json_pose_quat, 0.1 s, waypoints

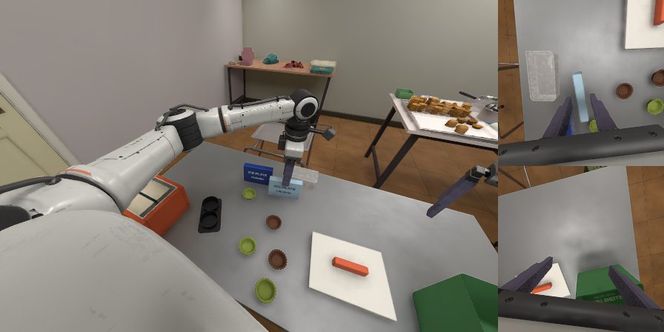R 557 -241 182, 0 0 -100, -19 -98 0, 128. L 553 183 101, 0 0 -100, -93 -38 0, 42. Base. Camera 139 49 518, 61 44 -66, 58 -81 0
{"right": {"position": [0.557, -0.241, 0.182], "rotation": [0.001, -0.996, 0.095, 0.000], "gripper": 0.128}, "left": {"position": [0.553, 0.183, 0.101], "rotation": [0.002, -0.830, 0.558, 0.002], "gripper": 0.042}, "base": [0.000, 0.000, 0.000]}

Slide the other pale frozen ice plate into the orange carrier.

{"right": {"position": [0.558, -0.241, 0.182], "rotation": [0.001, -0.996, 0.092, -0.002]}, "left": {"position": [0.554, 0.182, 0.092], "rotation": [0.001, -0.831, 0.556, 0.001]}}
